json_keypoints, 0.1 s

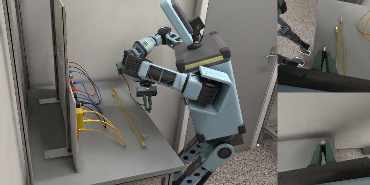R 507 -458 90, 34 -54 -77, -85 -53 -1, 13. L 291 22 87, -18 61 -77, 96 28 -1, 13. Base. Camera 296 1383 848, 4 -90 -44, -99 -7 7
{"right": {"points": [465.4, -393.2, 182.4, 520.3, -449.1, 90.1, 492.7, -466.3, 89.8]}, "left": {"points": [313.1, -51.2, 179.0, 306.5, 26.8, 86.6, 275.3, 17.6, 86.8]}, "base": [0.0, 0.0, 0.000]}

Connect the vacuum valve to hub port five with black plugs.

{"right": {"points": [462.9, -370.3, 222.0, 522.0, -420.9, 130.1, 506.9, -434.0, 129.8]}, "left": {"points": [320.1, -55.9, 213.2, 319.6, 22.2, 121.6, 299.8, 19.6, 121.7]}, "base": [0.0, -0.1, 0.000]}
